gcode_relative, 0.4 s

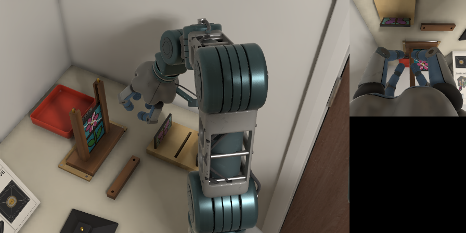R 575 -136 165, 40 12 -91, 40 87 29, 31, tips 0 -25 158, 25 0 157, 0 24 157, -25 0 158. Base. Camera -13 368 1064, 43 -46 -77, -72 -69 1

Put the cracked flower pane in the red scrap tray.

G91 G1 X32.3 Y55.0 Z52.7 A1.2 B-3.8 C0.4 S31.1
